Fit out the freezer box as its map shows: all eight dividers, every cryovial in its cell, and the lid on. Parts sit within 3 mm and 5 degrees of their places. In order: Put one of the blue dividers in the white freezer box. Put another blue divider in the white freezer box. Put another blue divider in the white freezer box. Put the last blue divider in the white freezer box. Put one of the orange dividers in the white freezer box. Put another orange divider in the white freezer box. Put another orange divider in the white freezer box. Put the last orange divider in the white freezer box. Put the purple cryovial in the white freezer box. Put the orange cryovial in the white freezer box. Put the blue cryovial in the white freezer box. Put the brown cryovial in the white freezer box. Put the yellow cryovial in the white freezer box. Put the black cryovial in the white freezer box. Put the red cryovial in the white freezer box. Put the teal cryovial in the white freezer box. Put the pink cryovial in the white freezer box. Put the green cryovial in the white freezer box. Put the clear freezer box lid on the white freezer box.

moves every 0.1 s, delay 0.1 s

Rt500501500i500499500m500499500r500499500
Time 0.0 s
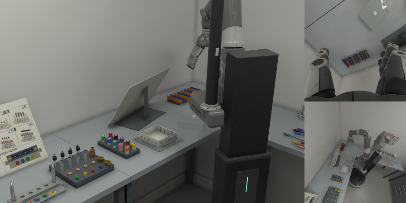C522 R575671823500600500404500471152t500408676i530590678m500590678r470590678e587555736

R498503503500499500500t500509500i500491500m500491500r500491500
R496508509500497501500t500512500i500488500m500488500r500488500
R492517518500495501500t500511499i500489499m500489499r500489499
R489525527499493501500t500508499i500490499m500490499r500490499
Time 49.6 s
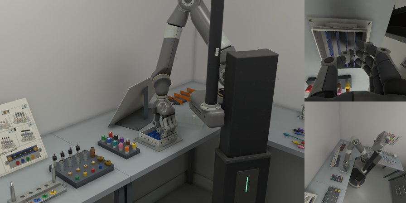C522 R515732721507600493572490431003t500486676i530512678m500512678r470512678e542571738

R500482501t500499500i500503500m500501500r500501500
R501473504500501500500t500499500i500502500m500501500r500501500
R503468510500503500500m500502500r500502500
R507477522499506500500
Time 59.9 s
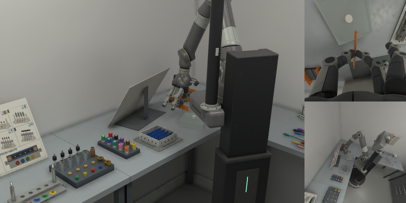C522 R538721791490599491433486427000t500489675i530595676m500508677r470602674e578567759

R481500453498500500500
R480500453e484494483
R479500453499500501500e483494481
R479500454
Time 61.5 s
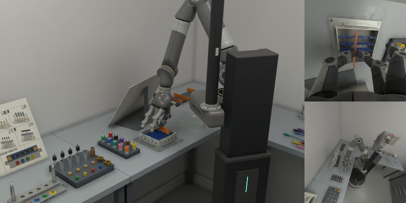C522 R510726730488599489433484428000t500489675i530595676m500508677r470602674e552564736

hold
R500500500
R500501499
R501503499501501499500
R501504499501501498500
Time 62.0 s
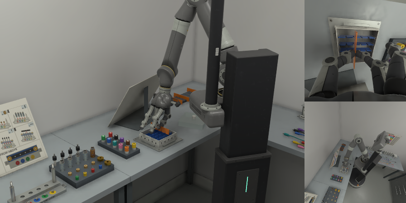C522 R510726729488599489433484428000t500489675i530595676m500508677r470602674e552565736

R500505498
R501505499
R501505500
R500506500
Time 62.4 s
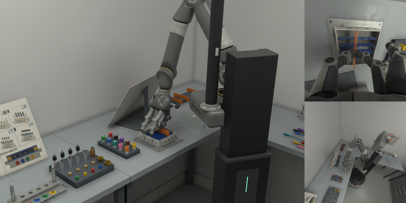C522 R510728729490599490432486428000t500489675i530595676m500508677r470602674e549566735

R500506500
R501506499
R501506499
R502506499
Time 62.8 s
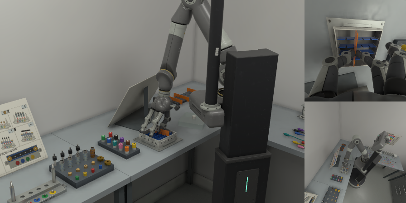C522 R510730729490599490432485428000t500489675i530595676m500508676r470602674e546568736

R500500500
R500499499
hold
hold
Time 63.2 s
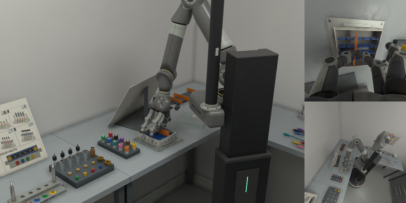C522 R510730729490599490432486428000t500489674i530595676m500509676r470602674e546568737

hold
hold
R501495499
R502489499
R501485499
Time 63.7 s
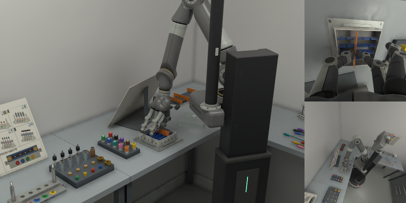C522 R510729729490599490432486428000t500489675i530595676m500509676r470602674e547567736

R500485500
R500489501
R500493501
R500496500
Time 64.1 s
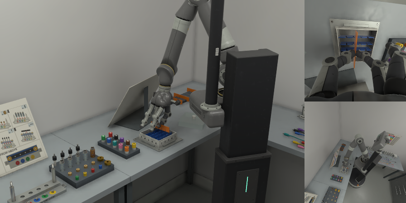C522 R510723729490599490432486428000t500489675i530595676m500509676r470602674e553563733

hold
hold
hold
R500504500503499500500
R500507499505499501500
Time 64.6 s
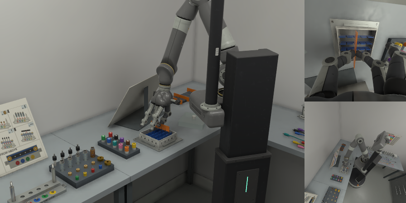C522 R510723729490599490432486428000t500489675i530595676m500509676r470602674e554562732

R500506499504500502500
R500504500503500502500
hold
R500501500
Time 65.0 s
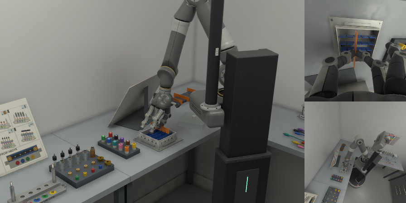C522 R510725729488599496433488427000t500489675i530595676m500509676r470602674e550563728

hold
hold
hold
hold
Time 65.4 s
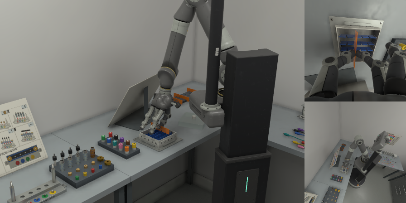C522 R510726729487599496433489427000t500489675i530595676m500509676r470602674e550563728

R501501500
R501503500
R501505500500500501500
R501506500
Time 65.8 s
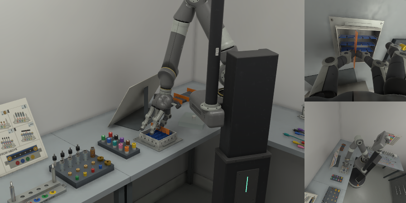C522 R510726729487599496433488427000t500489675i530595676m500509676r470602674e549564728

R500506501
R500505500
R500505500
R500506500
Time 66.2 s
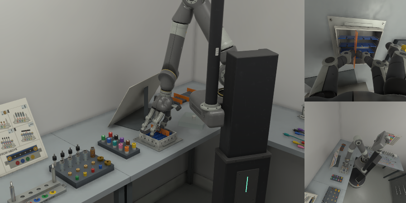C522 R510729729487599496433488427000t500489675i530595676m500509676r470602674e547565730

R500505500
R500505500
R501505500
R500506500
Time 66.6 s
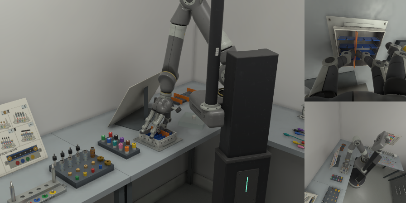C522 R510732729487599496433488427000t500489675i530595676m500509676r470602674e544567731

R500506500
R500505500
R500504500
hold
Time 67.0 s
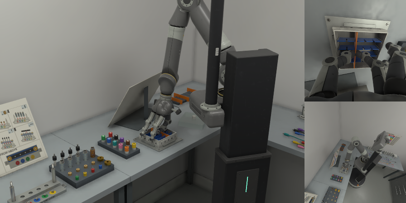C522 R510734729487599496433488427000t500489674i530595676m500509676r470602674e542569732

hold
hold
hold
R500499500t500508497m500487495r500503498
R500498500t500501500m500499500r500501500
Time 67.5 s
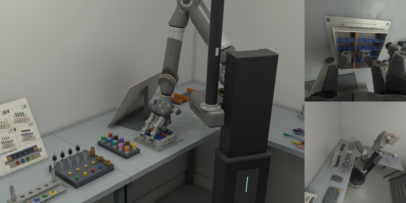C522 R510734729487599496433488427000t500489675i530595676m500509676r470602674e541569733

Rt500499500m500501500
R500499500t500498499m500502499
R500499500
Rr500499501
